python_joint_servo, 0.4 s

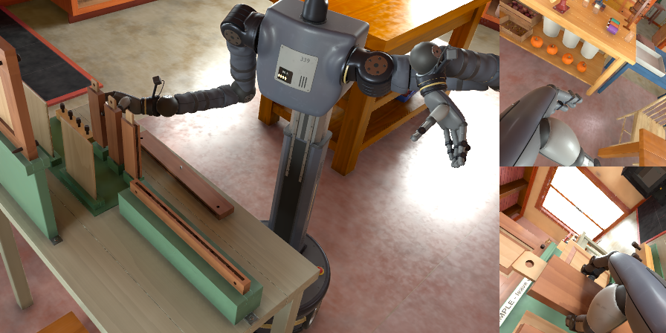R joints -24 4 30 117 -61 -29 164, 394 -540 200, 96 -26 0, -26 -96 0, 53, tips 14 13 124, 24 81 125, 6 81 125, -10 41 57, -22 41 52. L joints 54 111 -18 138 75 -97 161, 374 471 515, 84 5 -54, 25 -92 31, 96, tips 15 12 123, 21 -106 124, 4 -106 125, -13 -107 122, -28 -104 102. Torso joints 838. Base. Camera 1399 510 1194, -69 -33 -65, -51 86 10
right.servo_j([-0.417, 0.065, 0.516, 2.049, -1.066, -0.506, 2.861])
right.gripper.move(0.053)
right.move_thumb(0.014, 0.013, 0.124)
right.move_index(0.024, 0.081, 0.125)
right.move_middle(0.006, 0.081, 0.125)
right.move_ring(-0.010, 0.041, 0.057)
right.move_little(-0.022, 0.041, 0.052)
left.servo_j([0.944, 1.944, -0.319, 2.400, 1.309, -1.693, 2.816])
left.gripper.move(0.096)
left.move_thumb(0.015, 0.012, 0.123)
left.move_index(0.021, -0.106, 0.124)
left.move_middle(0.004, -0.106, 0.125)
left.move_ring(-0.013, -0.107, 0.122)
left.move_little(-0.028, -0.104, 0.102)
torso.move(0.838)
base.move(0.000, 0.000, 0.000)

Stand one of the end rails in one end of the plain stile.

right.servo_j([-0.448, 0.168, 0.501, 2.143, -0.923, -0.612, 2.733])
right.gripper.move(0.039)
right.move_thumb(0.019, 0.059, 0.109)
right.move_index(0.022, 0.056, 0.120)
right.move_middle(0.006, 0.058, 0.119)
right.move_ring(-0.011, 0.042, 0.057)
right.move_little(-0.021, 0.041, 0.051)
left.servo_j([0.945, 1.945, -0.320, 2.400, 1.309, -1.692, 2.816])
